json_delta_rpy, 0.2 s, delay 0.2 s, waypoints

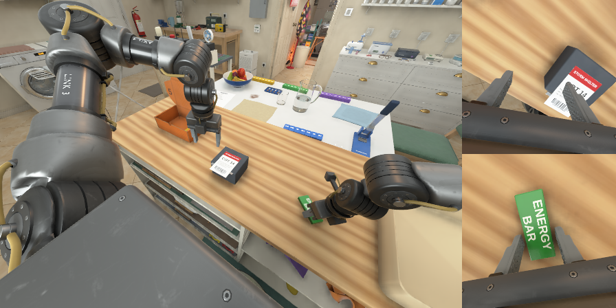R 464 -68 17, 18 18 -97, 71 -71 0, 50. L 442 378 145, 4 6 -100, 37 -93 -4, 80. Base. Head 34 46. Camera 117 45 545, 58 39 -72, 56 -83 0

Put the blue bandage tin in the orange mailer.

{"right": {"position": {"x": 0.0, "y": -0.1, "z": 0.2}, "rotation": {"roll": 0.3, "pitch": 0.1, "yaw": 0.7}, "grip": 0.38}, "left": {"position": {"x": -0.3, "y": 0.2, "z": 0.0}, "rotation": {"roll": -0.2, "pitch": 0.0, "yaw": 0.2}}, "base": {"forward": 0.7, "left": 0.0, "turn_left": 0.0}}
